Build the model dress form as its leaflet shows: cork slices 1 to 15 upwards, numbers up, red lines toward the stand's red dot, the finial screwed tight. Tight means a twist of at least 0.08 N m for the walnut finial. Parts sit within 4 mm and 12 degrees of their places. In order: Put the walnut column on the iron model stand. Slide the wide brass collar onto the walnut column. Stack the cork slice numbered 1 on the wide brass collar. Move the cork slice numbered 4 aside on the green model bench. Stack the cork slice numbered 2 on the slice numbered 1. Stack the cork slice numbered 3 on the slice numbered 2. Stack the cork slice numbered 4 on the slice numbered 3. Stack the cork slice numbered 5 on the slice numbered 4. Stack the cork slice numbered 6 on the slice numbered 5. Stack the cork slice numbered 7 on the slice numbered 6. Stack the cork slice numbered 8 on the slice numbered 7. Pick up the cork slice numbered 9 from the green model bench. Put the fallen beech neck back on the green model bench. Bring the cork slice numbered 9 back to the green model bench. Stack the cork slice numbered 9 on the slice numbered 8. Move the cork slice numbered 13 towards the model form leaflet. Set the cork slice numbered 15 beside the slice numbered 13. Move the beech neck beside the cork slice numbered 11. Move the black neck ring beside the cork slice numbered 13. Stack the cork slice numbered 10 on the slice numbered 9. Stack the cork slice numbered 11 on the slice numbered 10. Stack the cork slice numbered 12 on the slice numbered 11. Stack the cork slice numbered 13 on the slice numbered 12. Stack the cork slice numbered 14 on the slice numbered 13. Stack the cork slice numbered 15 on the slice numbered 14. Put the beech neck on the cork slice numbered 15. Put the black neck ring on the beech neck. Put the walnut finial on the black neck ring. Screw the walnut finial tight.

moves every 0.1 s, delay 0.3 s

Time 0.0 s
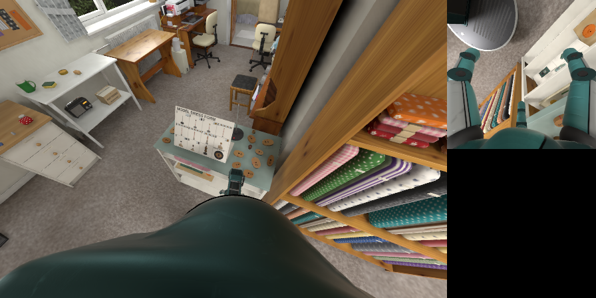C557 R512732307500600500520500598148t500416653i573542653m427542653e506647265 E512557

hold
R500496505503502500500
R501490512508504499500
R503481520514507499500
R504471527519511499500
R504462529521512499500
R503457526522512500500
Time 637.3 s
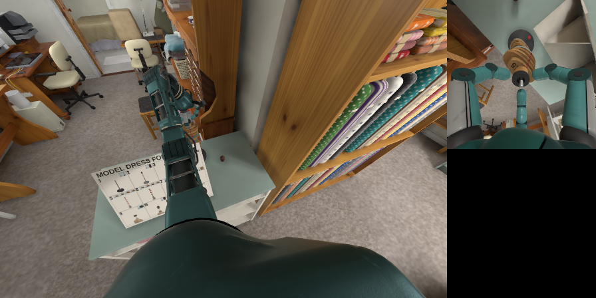C552 R458621384500600499427499432042t500470637i525514637m475515637e466595318 E476552

R500474500
R500490499
hold
hold
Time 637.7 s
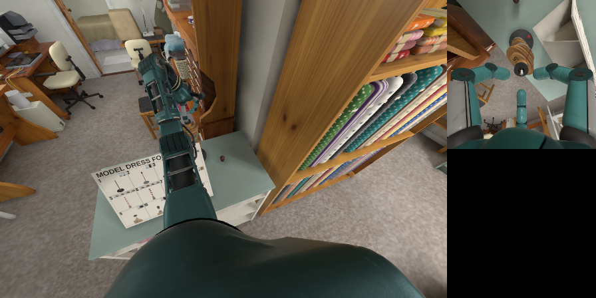C552 R458611384500600499427499432043t500470636i526515637m474515637e465588320 E476552

Rt500499501
Rt500494506i506503506m494503506
Rt500480514i520511515m480512515
Rt500463516i531518516m468518516
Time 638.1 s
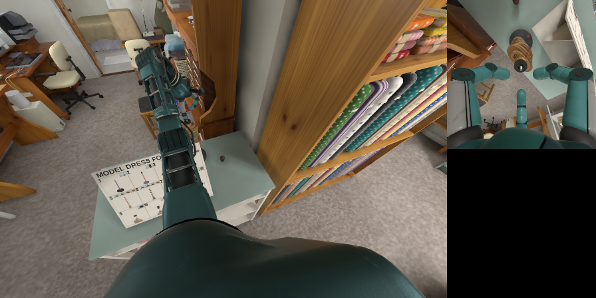C552 R458609384500600499427499432043t500470636i526515637m474515637e465587321 E476552

Rt500456509i535520509m465520509
Ri524514502m475514502
Rt500484498i516509498m484509498
hold
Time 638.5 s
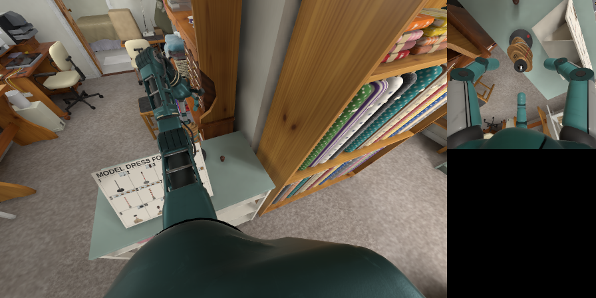C552 R458609384500600499427499432117t500432654i557533654m443533654e465587321 E476552

hold
hold
R510499508502503503500t500506500i498499500m502499500
R521500517505506506500t500513500i493496500m507496500
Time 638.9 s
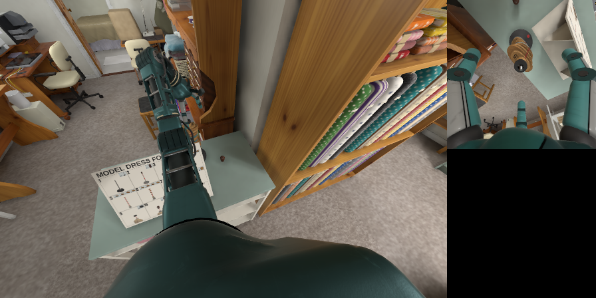C552 R458609384500600499427499432148t500416653i572542653m428542653e465587321 E476552

R536503525507508509500t500512500i490494500m510494500
R547509528508508510500t500508500i490494500m509495500
R550520521508502509500t500505500i490494500m509495500
R546533510506494506500t500504500i490494500m509495500
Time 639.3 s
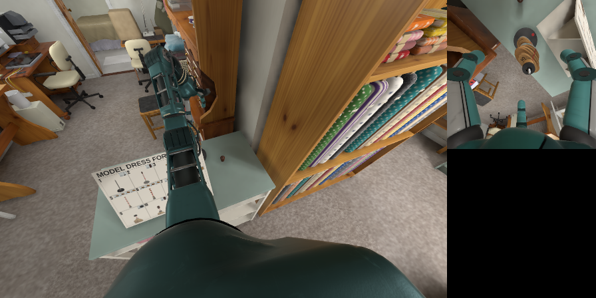C552 R464609389494600504423498436136t500426653i567539653m433539653e469587322 E476552

R537544498503486502500t500504500i490494500m509495500
R530549488501482498500t500506500i490494500m509495500
R524552481500479495500t500507500i490494500m509495500
R520552478499479493500t500508500i490494500m509495500
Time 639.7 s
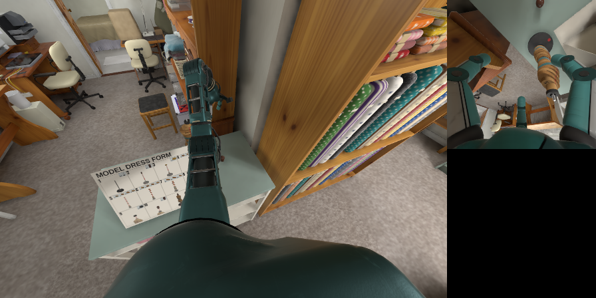C552 R483619396483598513425495434112t500433653i554531653m444532653e484596323 E476552

R516552476499479492500t500508500i490494500m510494500
R514553475499480492500t500508500i490494500m510494500
R512554476498483492500t500508500i489494500m510494500
R510553478497486492500t500509500i489494500m511494500
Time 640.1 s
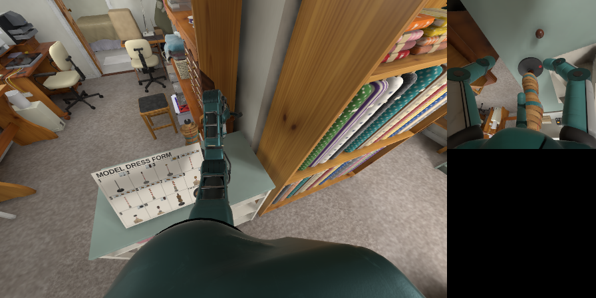C552 R493641388487599507448500415089t500442653i542524653m455526653e493615313 E476552

R506546485497491494500t500512500i495497500m511494500
R503536493498496496500t500512500i495497500m505497500
R501524498t500513500m505497500
R500514500499501500500t500502499i496498499m504498499
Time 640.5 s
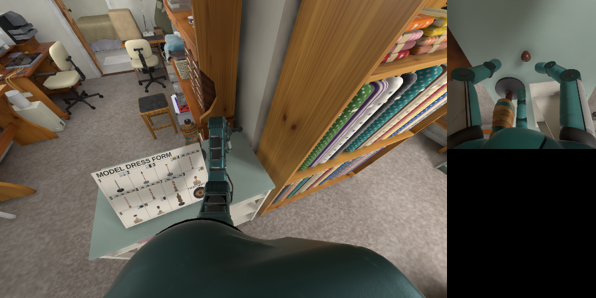C552 R499664378498600502470501405062t500453653i530517653m468519653e495629300 E476552

R500507500t500504498i492495497m509495497
Rt500505500i499500500m501500500
Rt500505499i497498499m503498499
Rt500507499i494497498m506496498
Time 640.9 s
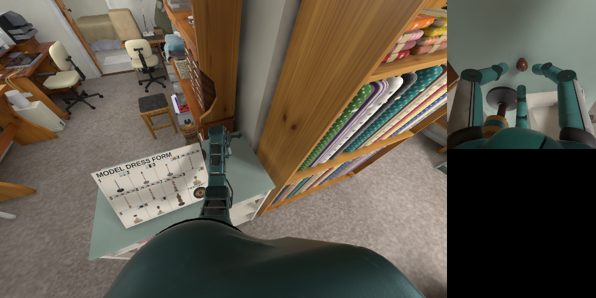C552 R499673377500600500471500404046t500464652i525515652m474515652e495632297 E476552

Rt500499501i502501501m498501501
Rt500499501i505503501
Rt500499501i506503502m494503502
hold
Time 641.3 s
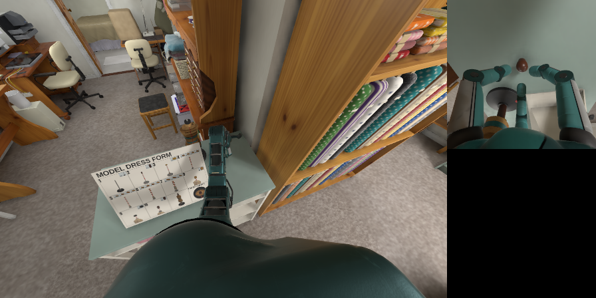C552 R499674377500600500471500404033t500472651i520511650m480511651e495632297 E476552

hold
R499508499
R499517498
R499521497
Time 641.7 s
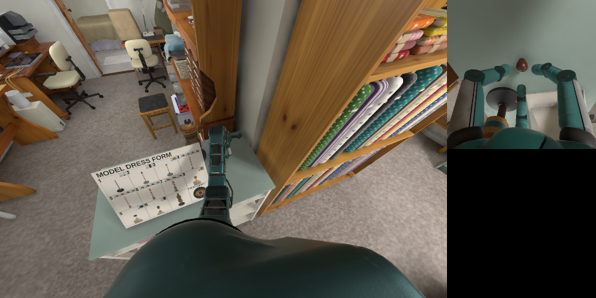C552 R499674377500600500471500404042t500470652i526515652m475515653e495632297 E476552

R500519499
R500515500
R500511500
R500507500
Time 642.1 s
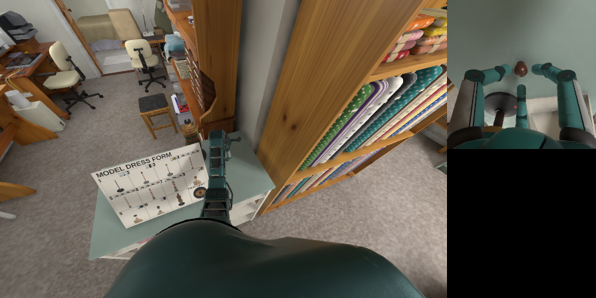C552 R499680377500600500471500404042t500470652i526515653m474515653e495634295 E476552

R500504500
hold
hold
Rt500503500i497499500m503498500
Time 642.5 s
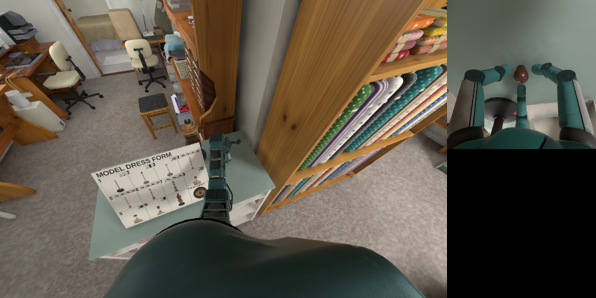C552 R499685377500600500471500404042t500470652i526515653m474515653e495634294 E476552

Rt500505500i496497500m505497500
Rt500505500i495497500
Rt500505500i495497500m505497500
Rt500505500i495497500m505497500
Rt500505500i495497500m505497500
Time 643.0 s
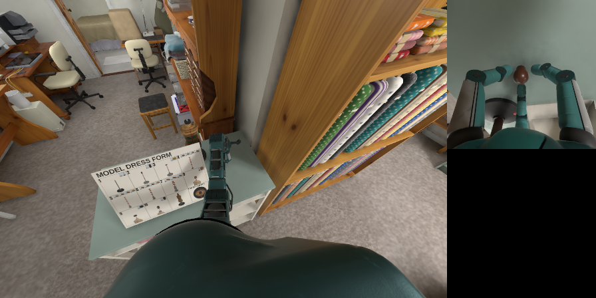C552 R499685377500600500471500404037t500473653i524514653m477513653e495634294 E476552

Rt500505500i495497500m505497500
Rt500502499i498499499m503498499
Rt500505497i493496496m508496496
Rt500509495i488493493m512493493
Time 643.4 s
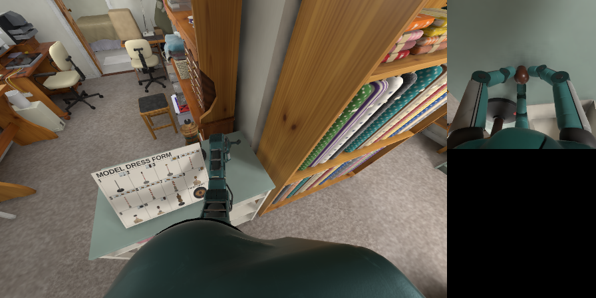C552 R499685377500600500471500404025t500479653i518511653m482510653e495634294 E476552

Rt500510495i487493493m513492492
Rt500509496m513493493
hold
R500496500
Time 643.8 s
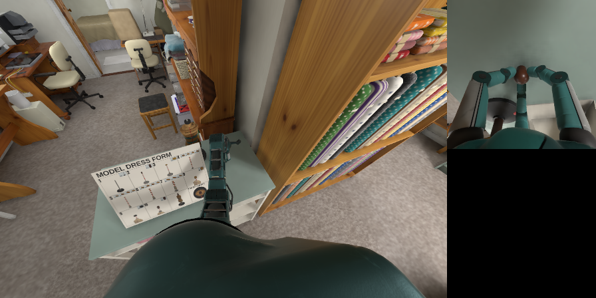C552 R499685377500600500471500404023t500480652i517510652m483510653e495634294 E476552

R500492500
R500486500
R500483500
R500482500
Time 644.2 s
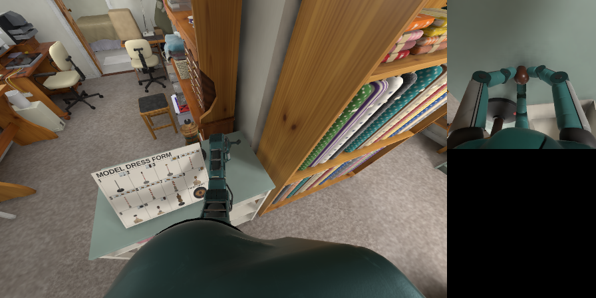C552 R499684377500600500471500404022t500480652i517510652m484509652e495634294 E476552

R500483500
R500487501
R500492501
R500496500
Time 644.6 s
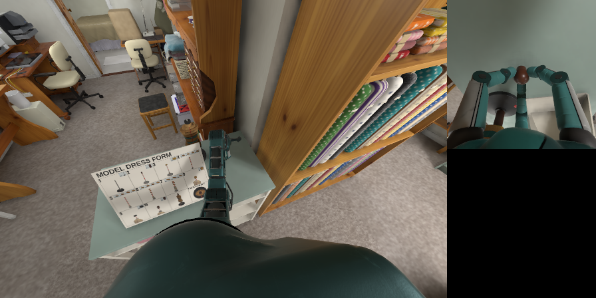C552 R499678377500600500471500404022t500480652i517510652m484509652e495634295 E476552

R500498500
R500499500
hold
hold
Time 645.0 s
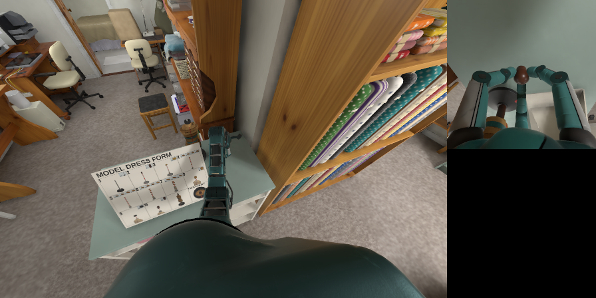C552 R499674377500600500471500404022t500480652i517510652m484509652e495633296 E476552

R500498500
R500493500e500495499
R500487500e500487499
R500481500e500481499
R500476499e500479500
